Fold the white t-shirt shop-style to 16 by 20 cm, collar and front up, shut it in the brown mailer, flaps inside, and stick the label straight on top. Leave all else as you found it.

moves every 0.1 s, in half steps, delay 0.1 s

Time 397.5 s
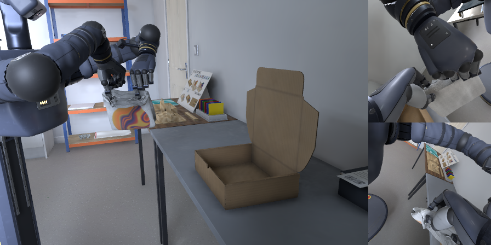C515 R437535484500600500523500597000t513538623i517557624m506545563r490543556l478542551e422510384 L463535477500600500523500597000t515465624i516443624m507455563r490457556l478458551e456495577

B508499423
B508499426
B508499429
B507499433
B506499439
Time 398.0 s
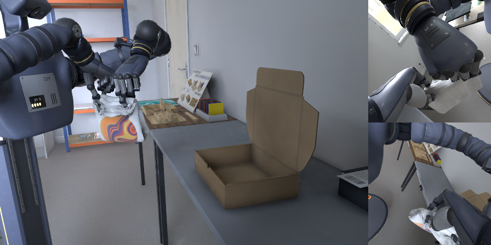C515 R435535459500600500550500587000t512539623i517556624m506545563r490543556l478542551e392510368 L457535445500600500550500587000t516464624i516443624m507455563r490457556l478458551e479495543

L499498502 B506499446
B505500454
B504500462
Rt508531485 B503500470
L501500503 B502500478
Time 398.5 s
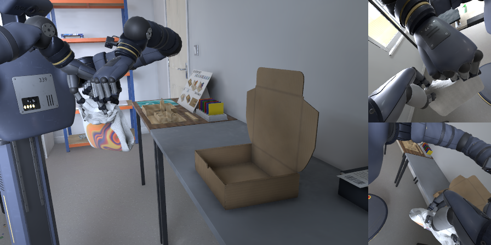C515 R430535445501600500564500577000t511539623i517556624m506545563r490543556l478542551e373510362 L450535428500600500564500577000t517464624i516443624m507455563r490457556l478458551e488495521

R501500503 B501500488
L501500503 B502500496
B509500500
B520500501
L505502496 B532500502
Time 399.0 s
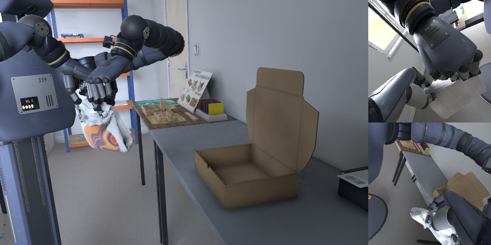C515 R432535441501600500565500576000t511539623i517556624m506545563r490543556l478542551e373510359 L451535424500600500566500576000t517464624i516443624m507455563r490457556l478458551e492495515

B542500503
B550500502
R503500499 B556500502
B561500502
B564500501
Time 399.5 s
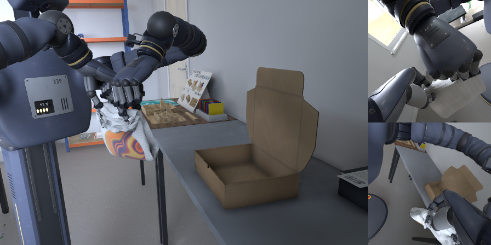C515 R454535423501600500565500576000t511539623i517556624m506545563r490543556l478542551e396510341 L474535405500600500565500576000t517464624i516443624m507455563r490457556l478458551e513495497

B564500501
B563500501
B560500501
B554500500
B547500500
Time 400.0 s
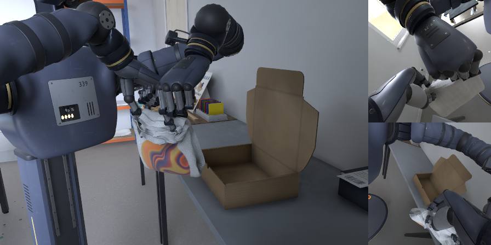C515 R481536401500600500565500576000t511539623i517556624m506545563r490543556l478542551e422510319 L501536383500600500565500576000t517464624i516443624m507455563r490457556l478458551e539495476

B538500500
B528500500
B517500500
B507500501
B501500505
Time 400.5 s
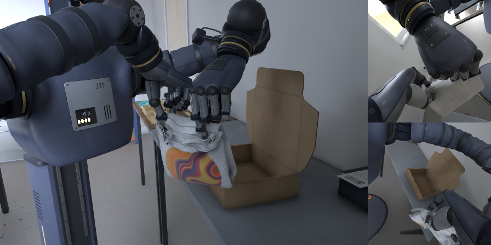C515 R491536392500600500565500576000t511539623i517556624m506545563r490543556l478542551e433510311 L511536375500600501565500576000t517464624i516443624m507455563r490457556l478458551e549495467

B500500513
B501500524
B502500534
R503500502 B503500543
B504500551
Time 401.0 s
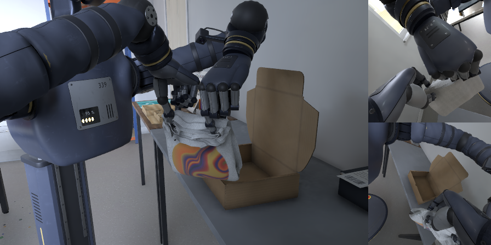C515 R496535399500600500556500583000t511539623i517556624m506545563r490543556l478542551e447510312 L518535384500600500556500583000t517464624i516443624m507455563r490457556l478458551e546495480

L500498504 B504500558
B505500564
R501500503 B505500570
B505500574
B506500577
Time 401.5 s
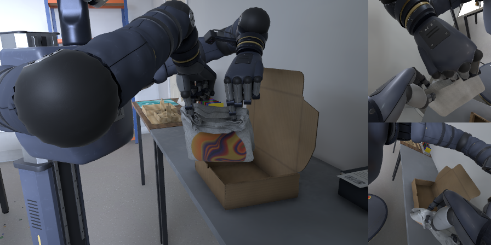C515 R506535419500600500534500594000t512539623i517556624m506545563r490543556l478542551e480510322 L531535409500600500534500594000t515464624i516442624m507455563r490457556l478458551e534495510

Ri505471484 B506500579
B506500580
B506500579
B505500577
Ri505470484 B505500573
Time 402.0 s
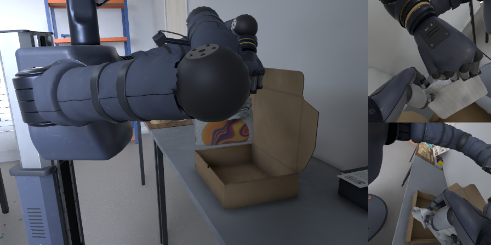C515 R511535444500600500504500600000t512539623i517557624m506545563r490543556l478542551e516510343 L537535442500600500504500600000t514464623i516442624m507455563r490457556l478458551e511495539

Rt507531484 B505500569
B505500564
Rt507532484 B504500557
Ri506469483 B504500549
R499500497 B503500541
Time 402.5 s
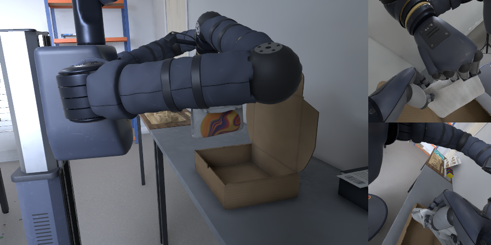C515 R510535463500600500481500598000t512540623i517557625m506545563r490543556l478542551e537510367 L536535468500600500481500598000t512463623i516442624m507455563r490457556l478458551e488495556

B503500532
B502500522
L502500497 B501500512
hold
R499498497
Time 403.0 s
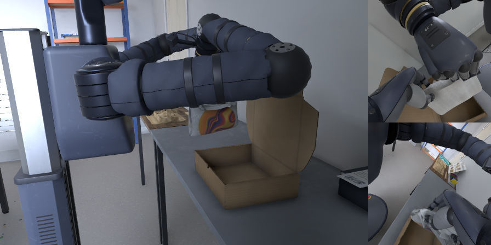C515 R508535470500600500474500596000t512540623i516557625m506545563r490543556l478542551e543510375 L534535476500600500474500596000t512463623i516443624m507455563r490457556l478458551e480495560

hold
hold
hold
hold
hold
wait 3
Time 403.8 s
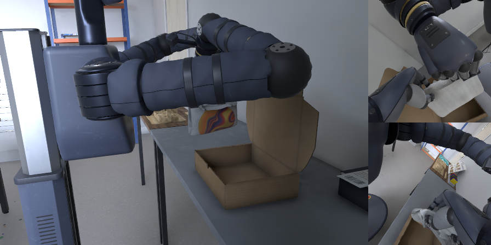C515 R508535469500600500474500597000t512540623i516557625m506545563r490543556l478542551e543510375 L534535476500600500474500597000t512463623i516443624m507455563r490457556l478458551e480495560

R506506494497500498500 L506506494497500498500
R515512488493500496500 L515514488493500496500
R525518483490502494500 L523520482490502494500
R530524479485502493500 L530524479486502491500
R531526477484502492500 L531526477485502490500
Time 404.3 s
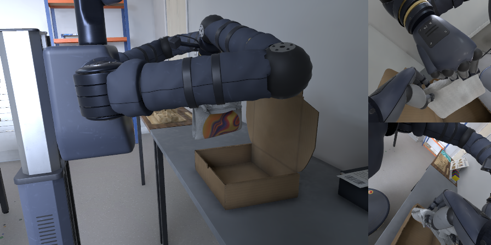C515 R513539465504600492475508596000t512540623i516556625m506545563r490543556l478542551e543510373 L539539472504600492475508596000t512463623i516442624m507455563r490457556l478458551e482499559

R531526477485502490500 L529526476485502490500
R529526476485502490500 L529526476485500490500
R529526476485502490500 L529526476485500490500
R528528475485502490500 L528528475485502490500
R525528476485500493500 L526530474485502490500e515534491
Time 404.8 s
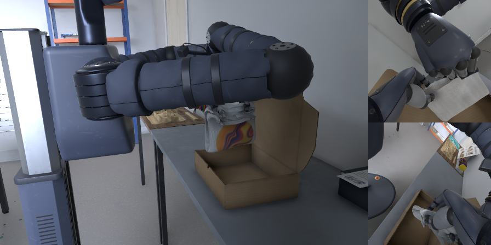C515 R522547458513597478478524594000t512539623i516556625m506545563r490543556l478542551e542510371 L548547464512597478478524594000t512463623i516442624m507455563r490457556l478458551e487510557

R522530473485500493500 L523530475484502492500e512536493
R521530471484502492500 L520532472484502492500
R521530471484502492500 L519532470484500492500
R520530472485502493500 L521530471484500492500
R520532472485502493500t507533483 L520530472484502492500
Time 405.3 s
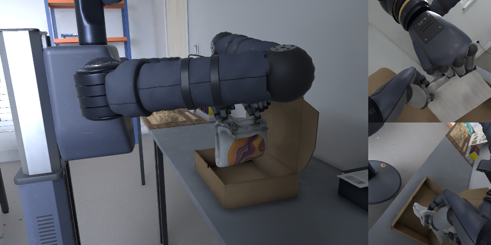C515 R528555449518591464481539590000t512539624i516556624m506545563r490543556l478542551e542511369 L554555456519591464481540590000t512463623i516442624m507455563r490457556l478458551e490521555

R518532471484502492500 L520532472485502493500
R517532473485502493500 L517534473487502494500
R514536474487500494500 L514536474487502494500i504522490
R512538474489500495500e499506487 L512538474489500495500
R509540475490500496500 L509540475489500495500
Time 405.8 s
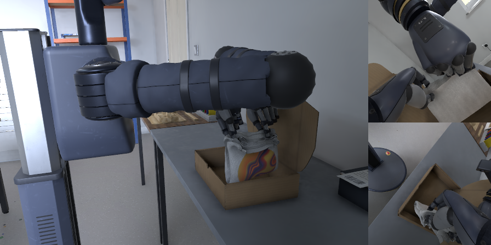C515 R533565441523585452485552584000t512539624i516555624m506545563r490543556l478542551e542513367 L559565448523585452485551585000t512463623i516442625m507455563r490457556l478458551e493536549

R508540477490502496500 L509540475489500495500e502546478
R506540480492502497500 L507542478490502496500
R502538497494500498500 L503540499
R495538518498500499500 L495538518
R490530534506500502500 L490530534505498503500
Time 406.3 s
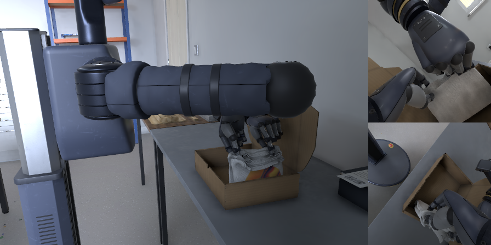C515 R534576439524581447487557581000t512539624i516555624m506545563r490543556l478542551e542518368 L560576445524581447487557581000t512463623i516442625m507455563r490457556l478458551e491548546

R487522539511498502500 L488522537510498504500
R491514532511498502500 L491514532511498502500
R495510523510498504500 L494510525511500502500
R497504512 L496506514
R498502503503500499500
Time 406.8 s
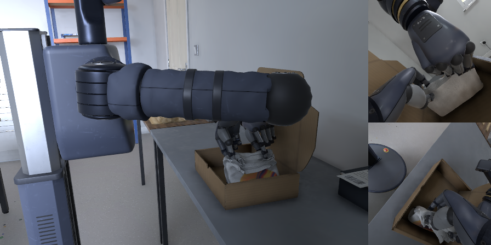C515 R532580447522586454484550585000t512539624i516555624m506545563r490543556l478542551e543522372 L558580453523586454485550585000t512463623i516442625m507455563r490457556l478458551e488545550

hold
hold
hold
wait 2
R498502506502500501500 L498502506503498502500
R496506514506500502500 L497506512506498502500e502482508
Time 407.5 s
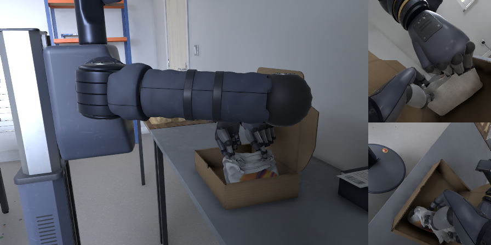C515 R532580447522586454485549586000t512539624i516555624m506545563r490543556l478542551e543522371 L558580454523586454485549586000t512463623i516442625m507455563r490457556l478458551e488544550

R494510520511498502500 L494510520508498503500
R492512523512498503500 L494512525511498505500
R493512526512498503500 L494512525514498504500
R493512526512498503500 L494512525512498503500
R492514523514498504500 L494514525514498504500
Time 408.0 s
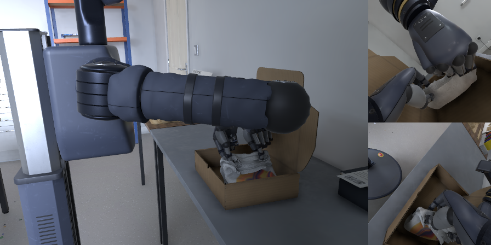C515 R530584453521591463482540590000t512539624i516556624m506545563r490543556l478542551e543527372 L556583460521591464482540590000t512463623i516442625m507455563r490457556l478458551e488539554

R493516522516498505500 L492518523516498505500
R493518522517498504500 L493518522517498504500
R493520522517498504500e495518492 L493518522517498504500
R494520520517498504500 L493518522517498504500
R494520520517498504500 L496518521517498504500
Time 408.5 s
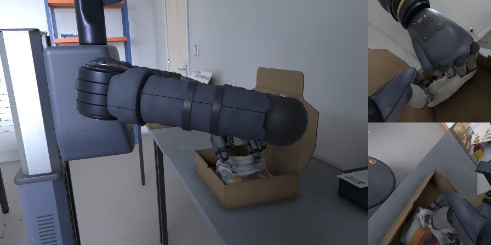C515 R529589460518596478479526594000t512539623i516556624m506545563r490543556l478542551e541532371 L554589467518596478478525594000t512463623i516442625m507455563r490457556l478458551e488532555

R495520518518498505500 L495520518517498506500
R498520515518498505500 L496520514517498506500e514470492
R496516510514498504500 L497516512515500502500e510474495
R497512508511498502500 L497510508511500502500
L497506505506498502500
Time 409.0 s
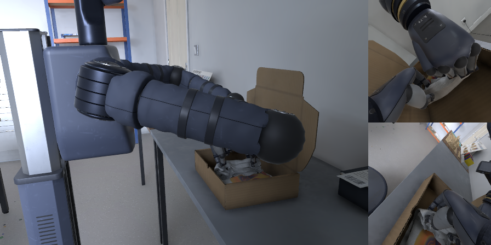C515 R528594465514599492477511597000t512539623i516556625m506545563r490543556l478542551e539539367 L553594472514599493477511597000t512463623i516443624m507455563r490457556l478458551e490527554

R499502502503500502500
R498500499502500501500
R498500499
hold
hold
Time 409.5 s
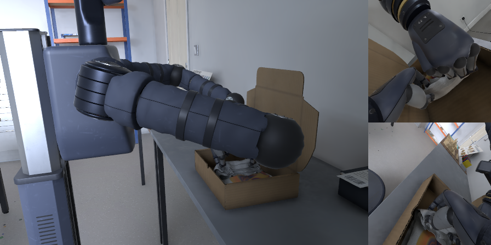C515 R527594466514599494477509597000t512539623i516556625m506545563r490543556l478542551e539539367 L553594472514599494476509597000t512463623i516443624m507455563r490457556l478458551e491526554

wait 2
Rt507529486i506473486m500500501l500499501 Lt505479492i503519492m500500501r500500501l500501501
Rt505515494i503485494m500498504r500499502 Lt504489497i502510497m500500504r500500503l501502503
Rt503500500i500499500m500500506r500499505l501497505 Lt503499500i500501500m500501509r500502507l501501505
Rt503495501i499503501m500499508r500498508l501498508 Lt503502501i500498501m499501509r500502508l501502506
Rt503496501m500500506
Rt503498500m500499504r500499504 Lt502501500i500499500r500501503l501501503
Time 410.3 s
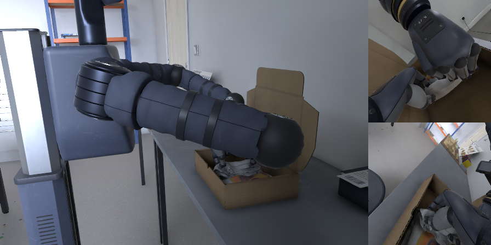C515 R527594466514599494476509597002t514534624i516559626m506544572r490541564l479539558e539539367 L553594472514599495476509597004t514467625i516440626m506456573r490459565l479461558e491526554

Rt502492500i499507499m500500502 L500500500t502505500i499494500m500500502l500500502
Ri499508499m500500502r500500501 Lt501505499r500500501
Rt500495500i499505500r500500501 Lt501504499i499494500
Rt499499500 Lt499501500i499499500
Rt499496500i500504500 Lt499504500i500496500
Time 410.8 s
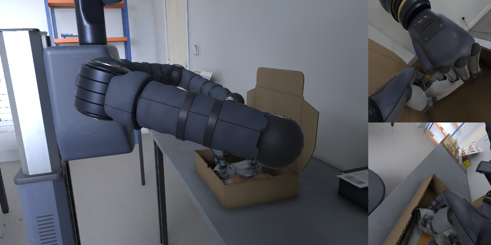C515 R527594466514599494476509597013t516527624i515566626m506543575r490540566l479539559e539539367 L553594472514599495476509597013t516473624i515434625m506456575r490460566l478461560e491526554

R500498500t499500500i500501500 L500498500t499501500i500499500
R500494500t500492500i500507500 L498494499t500508500i500491500
R499490502t500497500i500504500 L497492501t500503500i500496500
R498488503t500492500i500508500 L499488502t500508500i500492500
R496484502t500494500i500506500 L499484502t500506500i500494500
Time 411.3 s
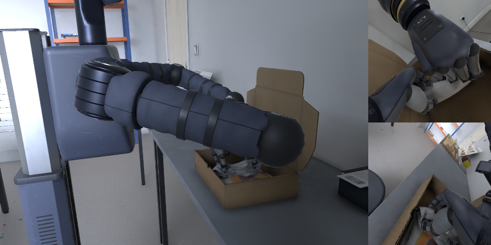C515 R527593466514599494476509597023t515521624i515574625m506544575r490540566l479539559e539538367 L553592472514599495476509597023t515479624i515427626m506456575r490460566l478461560e490526554

R497478501 L497478501
R498472499t500497500 L496474500
R498468496 L498468496
R499466490 L499464490
R501468484 L501466484
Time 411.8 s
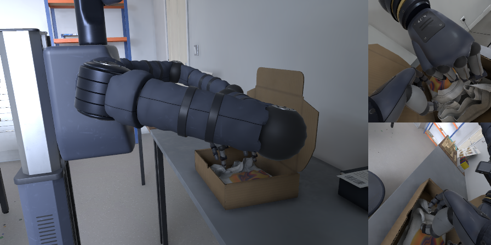C515 R526585465514599495477509597030t515515624i515578625m506544575r490540566l479539559e540534366 L552585472514599495476509597030t515484624i515422626m506456575r490460566l478461560e490522555

R501470479 L502470478
R504476479 L502478478
R505486482 L503486481e513486487
R503494488 L503492488e511488490
hold
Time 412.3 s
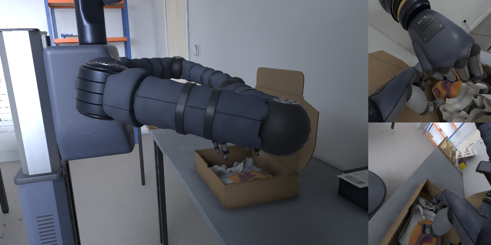C515 R527580460514599495477509597030t515515624i515578625m506544575r490540566l479539559e539531361 L553579466514599495476509597030t515484624i515422626m506456575r490460566l478461560e493518552

R500498500 L500500500
hold
hold
hold
R502506501506500502500t500499500i500501500 L501504503506500502500t500501500
R505510503512498503500t500498500i500503500 L503510507512500503500t500503500i500498500
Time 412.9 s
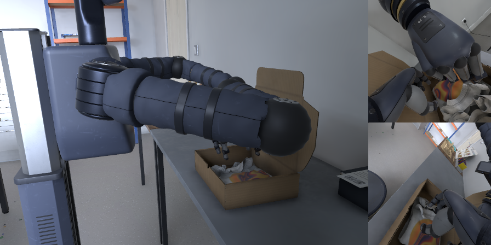C515 R527579460514599495476508597030t515515624i515578625m506544575r490540566l479539559e538532360 L553579467514599495476508597030t515484624i515422626m506456575r490460566l478461560e493517552

R508516505518498505500i500502500 L506514509518498505500
R512520508523498505500t500497500i500503500 L505518510522498507500t500503500i500497500
R512522508525496506500 L504520512525498506500
R511520509525496506500t500497500i500502500e483522475 L506522513525498506500t500502500i500498500
R509522508523498505500 L507522512525498506500
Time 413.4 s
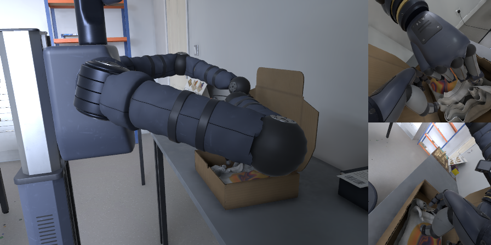C515 R530584463509599515474488596036t515512624i515582625m506544575r490540566l479539559e534539353 L554584470509599515475488596035t515488624i515418626m506456575r490460566l478461560e498513545

R507526507520498506500i500501500 L504526509520498506500i500499500
R505534503514498504500 L501532506512498503500e513494480
R502540501 L499540502506500502500e509504486
R499536502503500499500 L499534502503500499500e504512493
R499526502 L499526502e505516496
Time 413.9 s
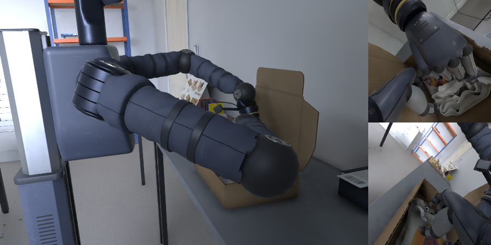C515 R531593465505596527473475593038t515510625i515583625m506544575r490540566l479539559e531546351 L555593472505596528474475593037t515489624i515417626m506456575r490460566l478461560e502513540

R500514500 L500512500
L500504500500500500500
hold
hold
hold
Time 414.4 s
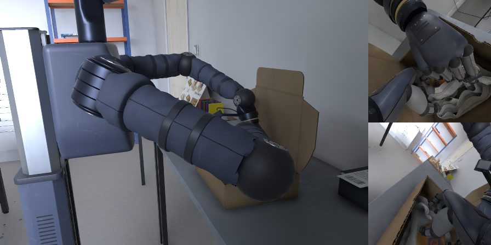C515 R531596465505596528473475593038t515510625i515583625m506544575r490540566l479539559e530545351 L555596473505596528474474593037t515489624i515417625m506456575r490460566l478461560e502514540

hold
R499498502
R499498502 L499500502
hold
hold
hold
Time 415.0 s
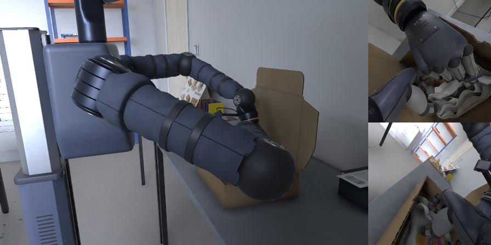C515 R531596465506596528473475593038t515510625i515583625m506544575r490540566l479539559e530545352 L555596473505596528474474593037t515489624i515417625m506456575r490460566l478461560e502514540

R498500506 L498500506
R496500510 L497500512
R495500516 L495500516
R493500522 L493498519
R493500522501500503500 L493498522
R494498520 L493500522
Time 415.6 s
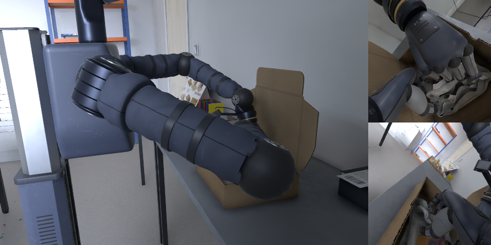C515 R530596469505596528473475593038t515510625i515583625m506544575r490540566l479539559e532547356 L553595477505596528474474593037t515489624i515417626m506456575r490460566l478461560e499514544

R493498522 L494500520501498498500
R493498522503500499500 L494498520503498499500
R494496520506500502500 L494494517506498502500
R496492517511500502500 L494492517511498505500
R496490514512498503500 L495490516514498504500
